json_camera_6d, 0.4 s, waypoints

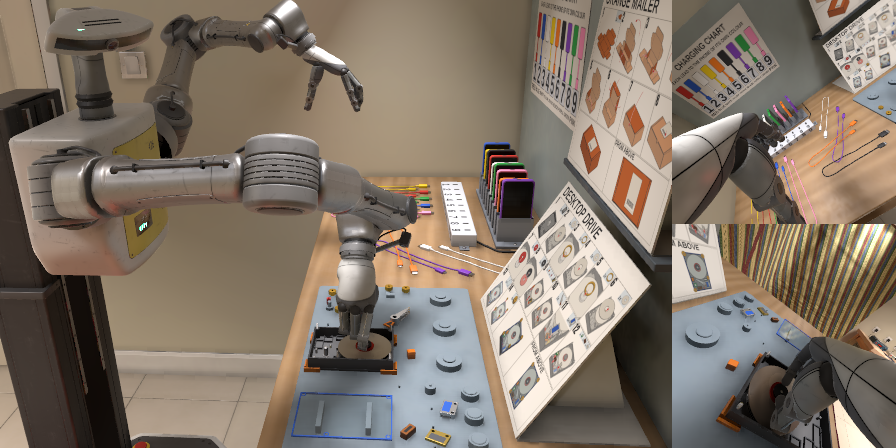R 49 212 1129, 2 94 33, -13 33 -94, 7, tips 17 34 122, 18 67 123, 7 48 70, -11 46 62. L -10 -291 1566, 3 92 38, -100 -1 9, 104, tips 9 10 133, 25 -112 135, 6 -113 135, -11 -113 131. Base. Camera 662, -2 -92 -38
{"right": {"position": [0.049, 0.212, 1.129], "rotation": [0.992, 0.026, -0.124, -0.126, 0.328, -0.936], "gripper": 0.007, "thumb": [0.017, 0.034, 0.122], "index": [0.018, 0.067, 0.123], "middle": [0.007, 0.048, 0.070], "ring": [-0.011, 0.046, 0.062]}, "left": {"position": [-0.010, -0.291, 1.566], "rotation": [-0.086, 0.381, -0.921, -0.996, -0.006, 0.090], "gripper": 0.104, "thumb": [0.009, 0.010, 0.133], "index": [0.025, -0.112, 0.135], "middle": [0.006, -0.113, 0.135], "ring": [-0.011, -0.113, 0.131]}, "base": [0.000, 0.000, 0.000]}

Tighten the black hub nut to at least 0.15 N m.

{"right": {"position": [0.050, 0.213, 1.129], "rotation": [0.439, 0.331, -0.835, -0.898, 0.132, -0.420], "gripper": 0.000, "thumb": [0.018, 0.042, 0.120], "index": [0.020, 0.061, 0.120], "middle": [0.007, 0.049, 0.068], "ring": [-0.011, 0.046, 0.060]}, "left": {"position": [-0.010, -0.291, 1.566], "rotation": [-0.086, 0.380, -0.921, -0.996, -0.007, 0.090], "gripper": 0.104, "thumb": [0.009, 0.010, 0.133], "index": [0.025, -0.112, 0.135], "middle": [0.006, -0.113, 0.135], "ring": [-0.011, -0.113, 0.131]}, "base": [0.000, 0.000, 0.000]}
